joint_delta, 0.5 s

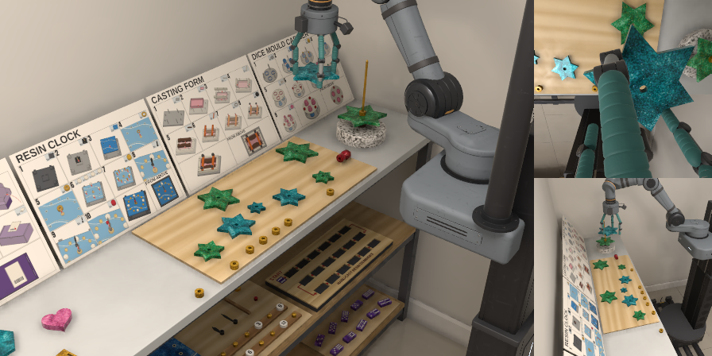R joints 20 -6 31 73 -27 90 -85, 609 -152 311, 0 0 -100, 70 -71 0, 109. Torso joints 902. Base. Camera -418 1332 1075, 54 -66 -52, -77 -63 1

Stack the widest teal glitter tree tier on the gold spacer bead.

R500500499501500499501496 B500482501
